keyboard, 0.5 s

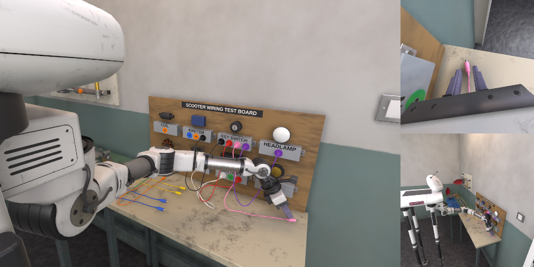R 359 521 668, 57 82 -5, -8 0 -100, 26. Base. Camera 563, 1 30 95, 100 -3 0

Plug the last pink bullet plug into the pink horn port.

> d11 f22 e2
